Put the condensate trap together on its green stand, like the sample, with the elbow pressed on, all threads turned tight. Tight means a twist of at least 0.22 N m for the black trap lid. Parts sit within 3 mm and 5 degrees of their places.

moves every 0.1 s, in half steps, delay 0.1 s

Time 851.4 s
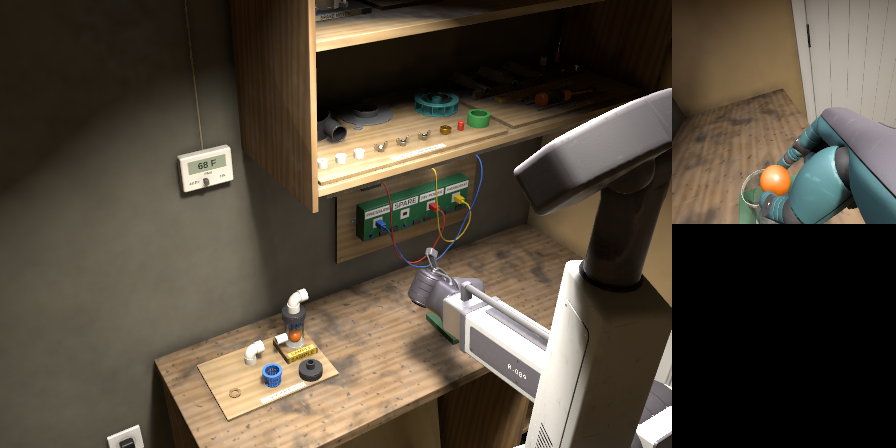C532 R585750581503567575600500496010t517524622i515566623m507533570r492529564l483531557e568716521

Rt500514496
hold
hold
hold
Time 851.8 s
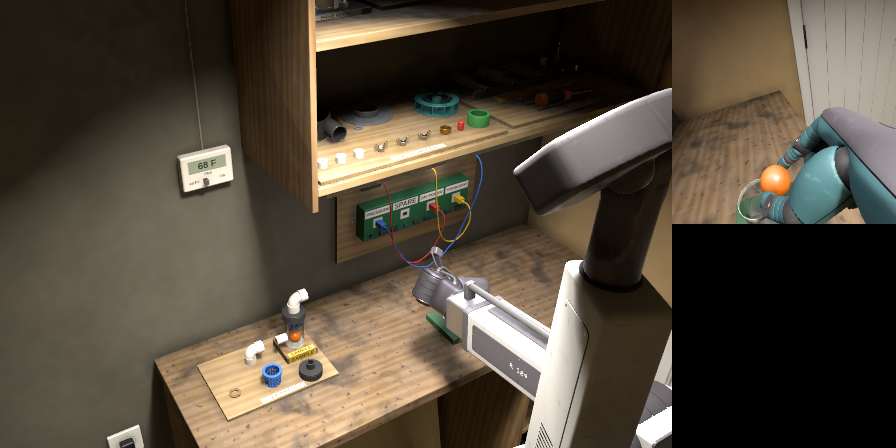C532 R587750582504566575600500494010t516524622i515566623m507533570r492529564l483531557e570716522

hold
R502502501
hold
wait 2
R499500516
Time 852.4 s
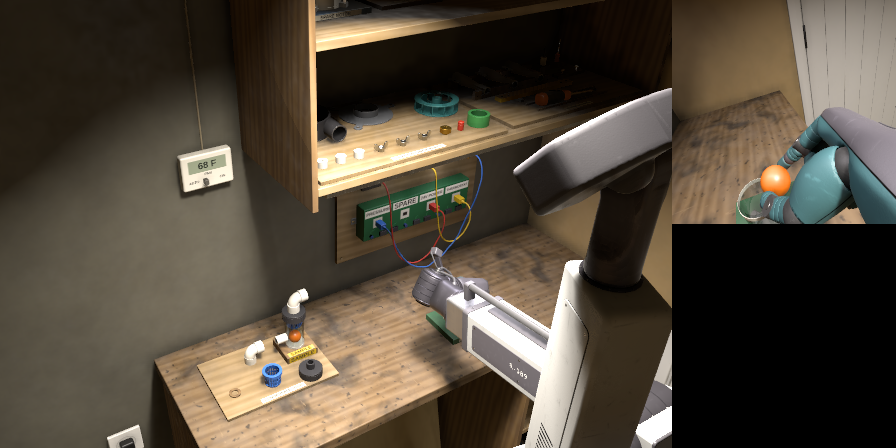C532 R587750582504566575600500494010t516524622i515566623m507533570r492529564l483531557e570716522

R498502530
R498510538
R499518533
R500524522
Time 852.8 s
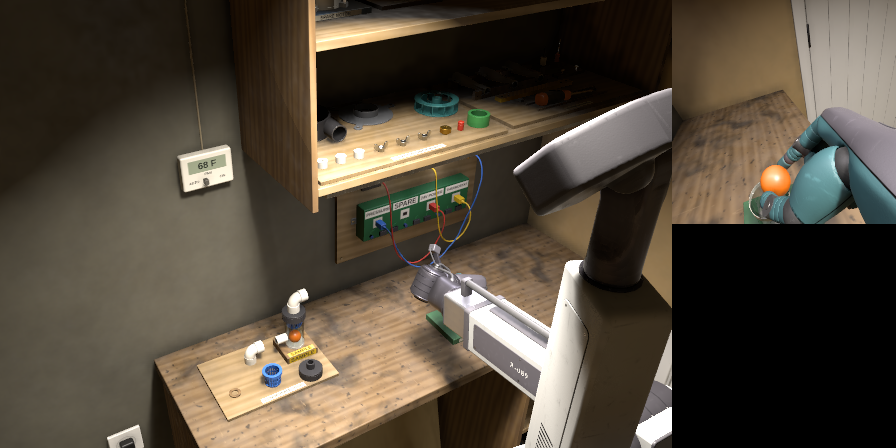C532 R586751586504566575600500494010t516524622i515566623m507533570r492529564l483531557e569717527

R502524511
R502516504t500514496
hold
hold
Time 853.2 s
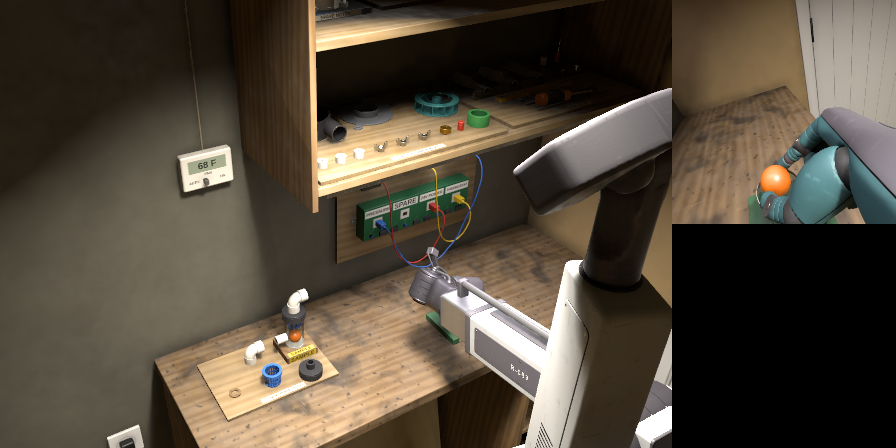C532 R586755589504566575600500494010t516524622i515566623m507533570r492529564l483531557e568720529

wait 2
R503500502t500511497i501492499
Rt500504499i500497500r500500499l501500500
Rt500499500i500501500r500500499l499500500
Rr499500500l500500501
Rt500499500i500501500r499500500l500500501
Ri500501500r500500501l501500500
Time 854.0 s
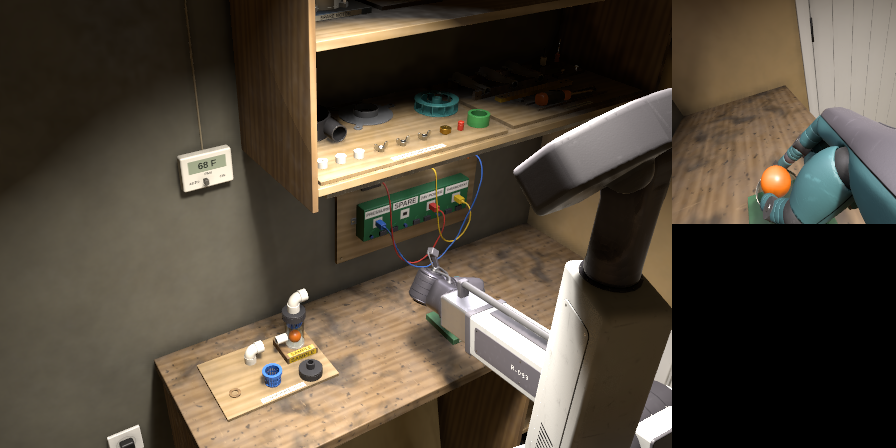C532 R586756589504566575600500494012t515523622i515567623m507533570r492529564l482531556e569720529

Rt501497500i500503500r501500500
Rt500496500i500507500m500500504r500500503l500500502
Rt500497500i500505500m500501505r500501507l500500509
Rt499500500m500502512r499501506l500500506
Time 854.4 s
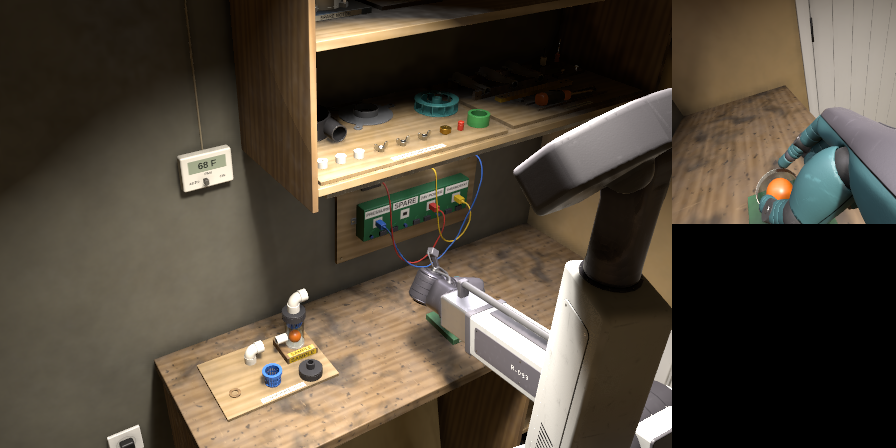C532 R586756589504566575600500494016t516520622i515570623m507533570r492529565l483531557e569720529

R502498501t499500500i500502500m500501507l500501509
R500484493t500497500i500505500m500501504r499501503
R496470481t500499500i500502500m500501503r500501503l500501506
R478466465500496500500t500496500i500504500r500501503l500501505
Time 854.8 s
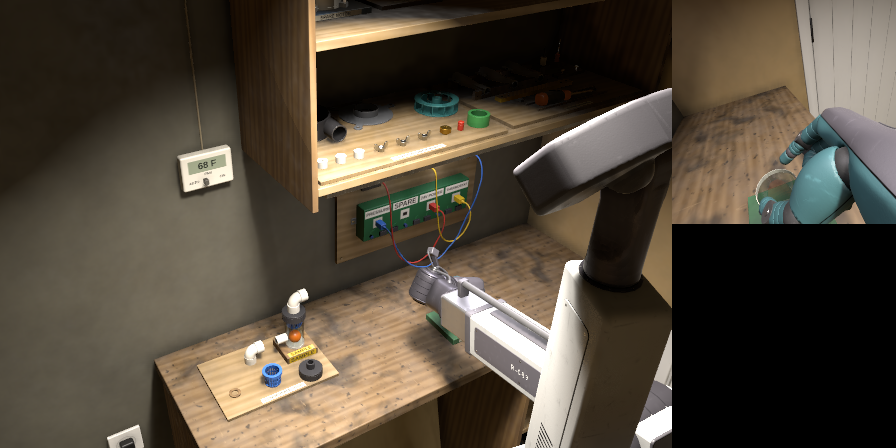C532 R586754589504566575600500494020t515519622i515575623m507534580r492530573l482531565e569719529

R454472454500490500500t500494500i500506500m500501503r500501503l500501502
R431492445501484498500t500490500i500510500m500501503l500501502
R416512445503480499500t500491500i500509500m499501503l500501502
R408522447502476501500m499501504r500500501
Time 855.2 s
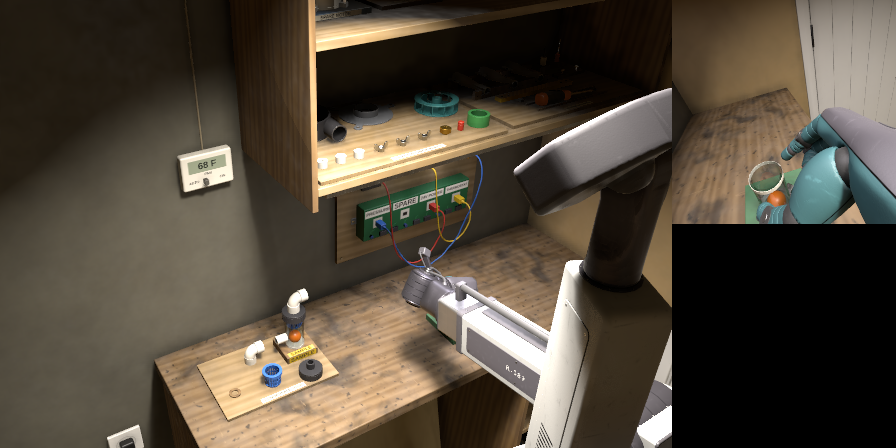C532 R577749579500566575600500501031t515513622i515582623m507535583r492531577l482532569e564715519

R404520449500476500500
R403516450500478500500
R402514455501478503500
R401510457501478503500
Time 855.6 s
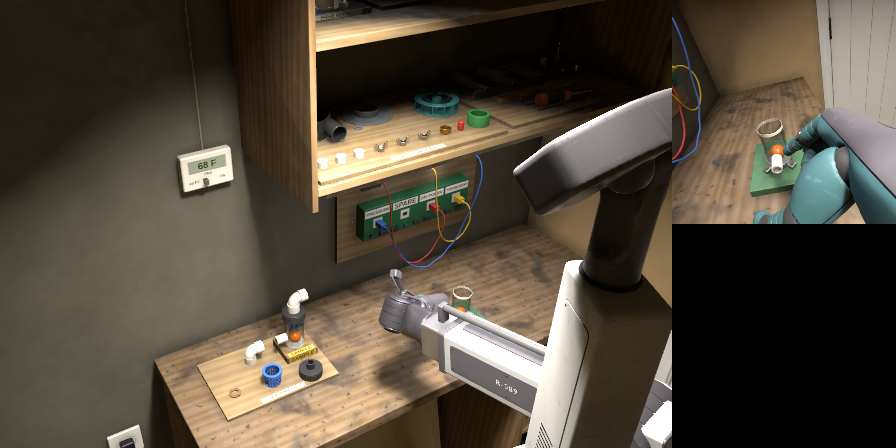C532 R556753568488565575599499516039t515507622i515588622m506536587r492532578l482532570e553719505

R399508457500478500500
R399508457500478500500
R399508457501480503500
R399508457501480503500
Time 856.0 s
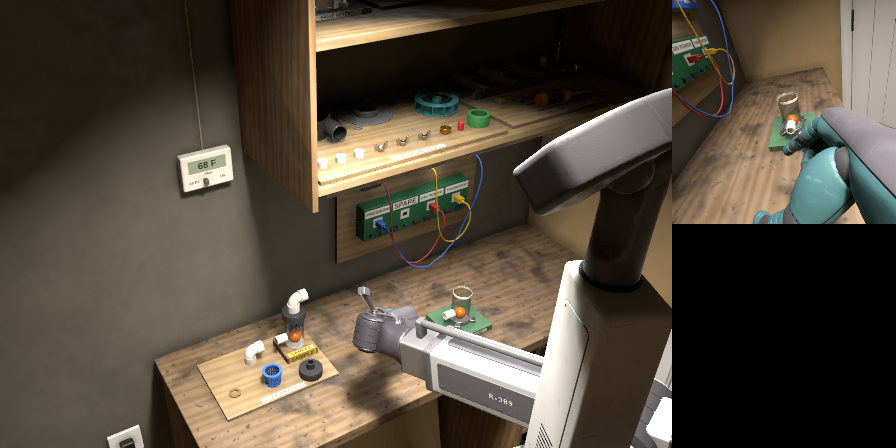C532 R535755558477564573595499531040t515507622i515588622m506536587r492532578l482532571e541721496

R399512457499480502500
R400518458500480500500
R402522459502480501500
R401524461501480503500
